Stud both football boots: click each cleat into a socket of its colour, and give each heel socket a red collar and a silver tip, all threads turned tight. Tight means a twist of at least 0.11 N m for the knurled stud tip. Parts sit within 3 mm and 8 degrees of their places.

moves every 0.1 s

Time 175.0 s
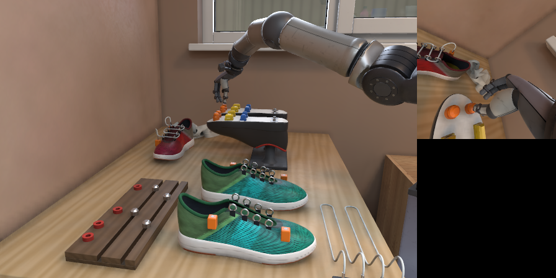C515 R512548564500600499444501583026t513518606i520557606m505557606r492534555e546492475

R484462466501501501500t500493500
R475464450501503500500t500501499e483477453
R466473438500504500500t500504499e479482443
R462482431500504500500t499503499e479488437
R460489428500503500500e481495436
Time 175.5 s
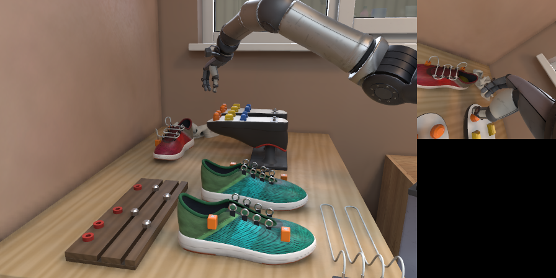C515 R501536543499600500448499585031t513517605i520561605m505561606r492534555e540482456

R460494427500503500500
R461498427499504499500t500501500
R460501427499504500500
R461505427499504500500e491519443
R460508427500504500500e493524446
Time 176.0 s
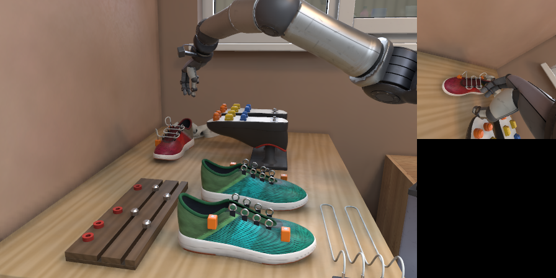C515 R485536512499600500452500588030t512518605i520561605m505561606r492534555e535485430

R461512428500504500500e495529450
R461516429500504500500e497530456
R462520431e499532461
R463525432499503500500
R464531434499504500500
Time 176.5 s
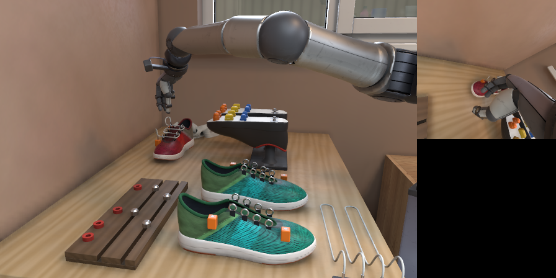C515 R471543486500600500456499590030t512518605i520561605m505561606r492534555e535497412

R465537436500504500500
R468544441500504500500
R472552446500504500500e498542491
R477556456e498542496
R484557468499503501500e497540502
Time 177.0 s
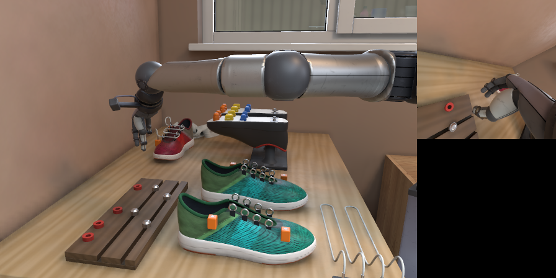C515 R457564461500600501462500592030t512518605i520561605m505561606r492534555e535513405

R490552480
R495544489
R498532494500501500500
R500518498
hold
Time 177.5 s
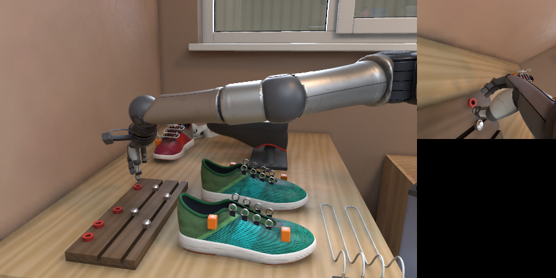C515 R455579456500600500464500593030t512518605i520561605m505561606r492534555e534524407

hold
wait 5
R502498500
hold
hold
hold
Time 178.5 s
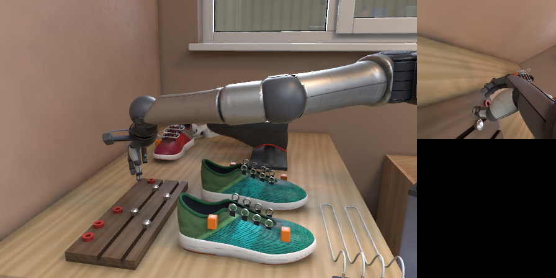C515 R455579457500600500464500593030t512518605i520561605m505561606r492534555e534524407

R502489502
R503479504500501500500
R509473512500503500500
R514476519500504500500
R518491525500505500500e500497500
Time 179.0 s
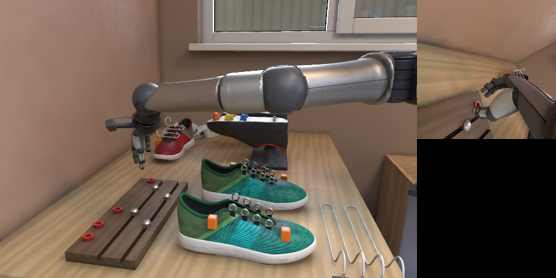C515 R457572461500600500467500594030t512518605i520561605m505561606r492534555e534519406

R518507525500505500500
R515520520500504500500
R510523513
R505517506
R503509502500501501500
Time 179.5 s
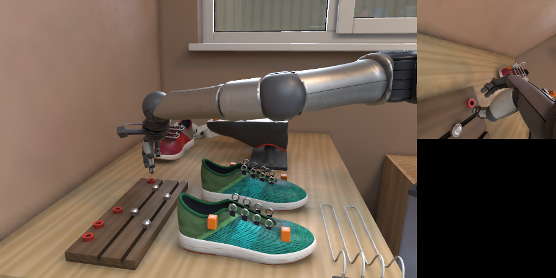C515 R462579467500600500471500596030t512518605i520561605m505561606r492534555e534522407

hold
hold
hold
R501506500
R501513500
R502518500
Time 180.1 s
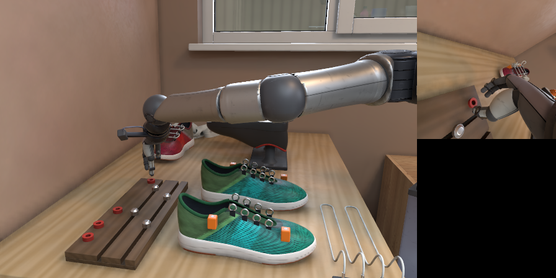C515 R462581468500600500471500596030t512518605i520561605m505561606r492534555e534524407

R502517499
R501513499
R501509499t500504500i500495500m500495500
R501505500t500505500i500494500m500494500
R501502500t500505500i500494500m500494500
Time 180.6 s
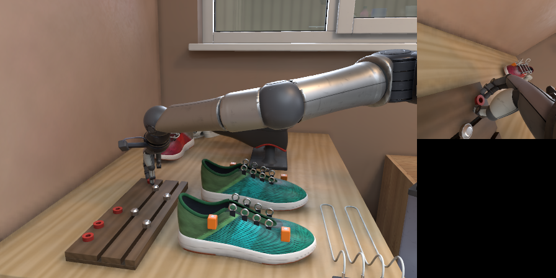C515 R462587467500600500471500596023t513521605i520557606m505557606r492534555e534527408

Rt500505500i500494500m500494500
Rt500504500i500494500m500494500
Ri500494500m500494500
Rt500503499i500498499m500498499
R501500499t501509497i499497498m500498498r500500499
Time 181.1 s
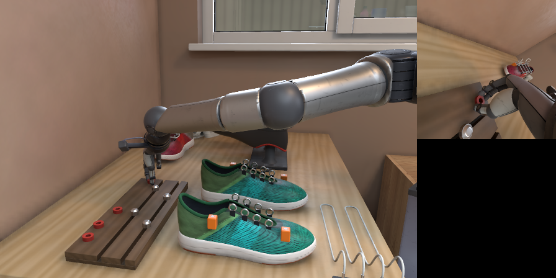C515 R462587468500600500471500596015t513523605i520551606m505551606r492534555e534527408

Rt501514496i499496498m500496497r500500497
hold
Ri499494499m500494498r500500498
Ri499494498r500500498
R501500500r500500498
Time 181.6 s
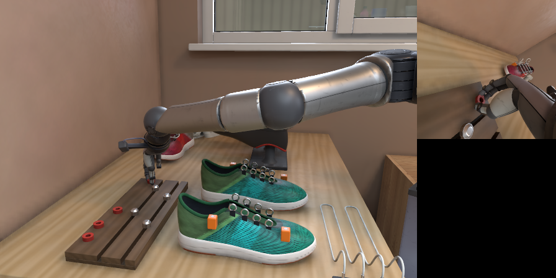C515 R462587467500600500471500596014t513525604i520552606m505552605r492534552e534527408

hold
Rr500500498
hold
hold
R501494500r500501498
R502487500500501500500
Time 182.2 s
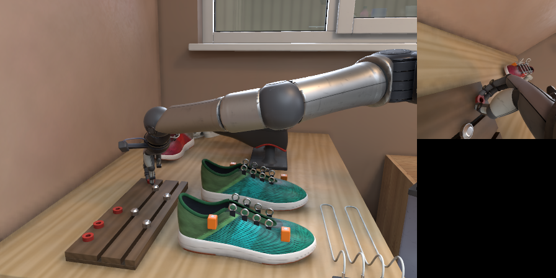C515 R462587467500600500471500596014t513525604i520552605m505551605r492534549e534527408

R502478500500502500500
R504471500500504500500
R507463502500507500500r500501499e501486495
R511455504500511500500
R519446508500516500500
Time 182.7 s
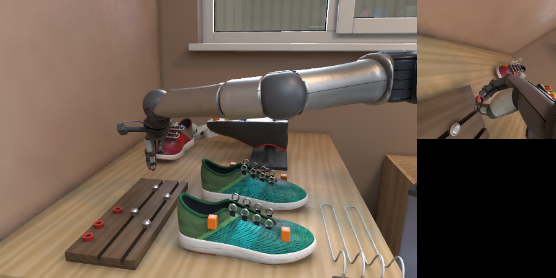C515 R463577468500600500476500597014t513525604i520552605m505551606r492535547e534521406

R528438512500521500500
R540436518500525500500e503473494
R550437522500527500500e504473494
R559444527500527500500e504477495
R565451529500527499500e504479496
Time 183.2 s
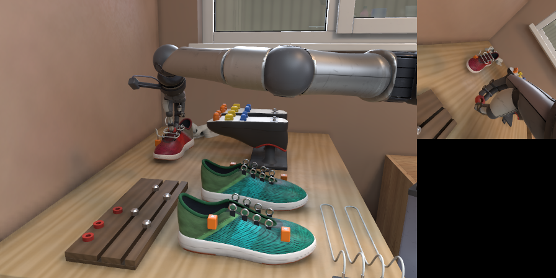C515 R476553475499600500507500600014t513525604i520552605m505551606r492536547e536510403

R570460531500527499500e503484498
R574467533500528499500e501487502
R576475534500528500500e498489508
R578481535500528499500e496494511
R579488536500528499500
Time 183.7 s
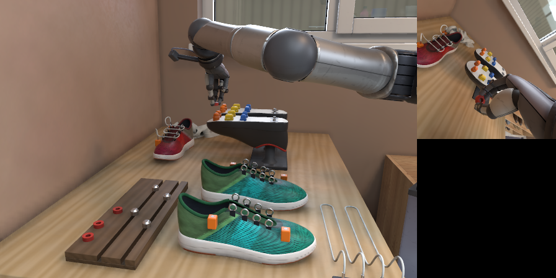C515 R508537490499600500548501588014t513525604i520552605m505551606r492536547e536504404

R579494536500527499500
R579502536501527500500e490500526
R577508534501527500500e488504533
R569516530501524499500
R559522526500520499500
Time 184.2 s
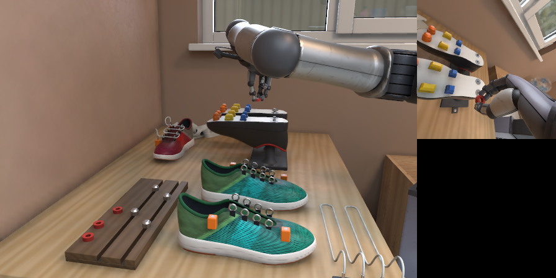C515 R539538505499600500578501563014t513525604i520552605m505551606r492536547e532504415

R543527519500514499500
R529528512
R516521505500504500500
hold
hold
